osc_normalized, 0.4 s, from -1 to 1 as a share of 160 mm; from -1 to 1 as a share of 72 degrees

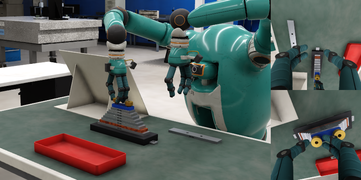R 539 -60 139, 0 0 -100, 8 100 0, 33, tips 0 -25 146, 12 25 147, -12 25 147. L 475 192 200, 1 -1 -100, 98 18 1, 42, tips 0 30 146, 12 -29 147, -12 -29 147. Base. Camera 1454 1155 499, -62 -75 -21, -77 64 1

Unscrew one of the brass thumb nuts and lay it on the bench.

[0.000, 0.000, 0.000, 0.000, 0.000, 0.009, 0.68, 0.000, 0.036, -0.003, 0.000, -0.045, -0.003, 0.000, -0.046, 0.001, 0.000, 0.000, 0.000, 0.000, 0.000, 0.000, 0.34, 0.000, 0.000, 0.000, 0.000, 0.000, 0.000, 0.000, 0.000, 0.000, 0.000, 0.000, 0.000]
